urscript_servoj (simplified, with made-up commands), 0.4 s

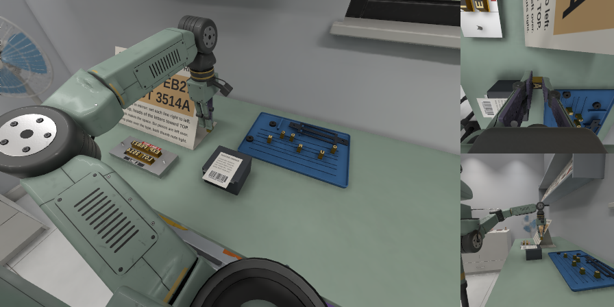R joints -81 110 80 92 70 98 81, 666 270 955, 1 0 -100, 100 -9 1, 17. Torso joints 589. Base. Head 21 46. Camera 231 28 1319, 64 24 -73, 35 -94 0
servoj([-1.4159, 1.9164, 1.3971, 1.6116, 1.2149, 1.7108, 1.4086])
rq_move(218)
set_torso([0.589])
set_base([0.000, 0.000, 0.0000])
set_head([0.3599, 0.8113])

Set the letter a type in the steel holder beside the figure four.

servoj([-1.5995, 1.8794, 1.3833, 1.5593, 1.2593, 1.7558, 1.6538])
rq_move(230)
